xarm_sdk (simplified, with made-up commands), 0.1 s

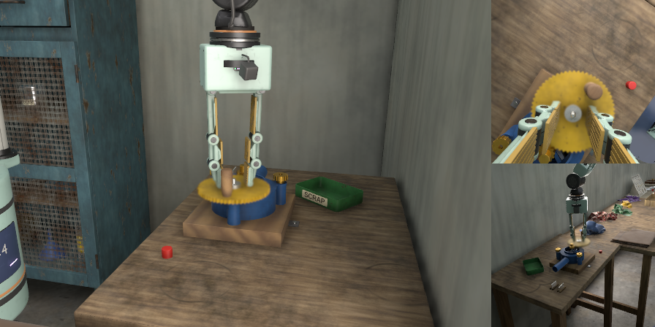R 671 46 136, -1 0 -100, -90 -43 1, 44. Base. Camera 877 -734 407, -22 93 -30, 97 23 1
arm.set_servo_cartesian([670.8, 45.8, 135.7, 179.4, 0.0, -64.8])
arm.set_gripper_position(213)
base.move(0.0, 0.0, 0.0)

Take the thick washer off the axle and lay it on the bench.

arm.set_servo_cartesian([670.7, 45.8, 132.9, 179.9, 0.1, -64.8])
base.move(0.1, 0.0, 0.0)
